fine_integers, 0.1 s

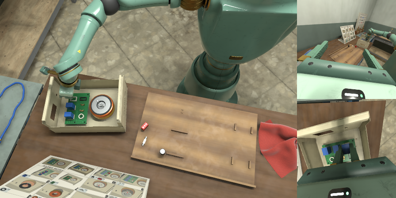R 413 -721 90, 4 -37 -93, -100 -10 0, 20. L 404 242 404, 49 -86 -13, -87 -48 -6, 110. Camera 755 -316 892, -39 -8 -92, -9 99 -4
41257,-72097,9026,21197,-19229,4051,1998,40364,24206,40364,16788,-10527,15241,11000

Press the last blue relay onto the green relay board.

41224,-72174,7072,21182,-19238,4133,0,40350,24244,40362,16782,-10525,15245,11000
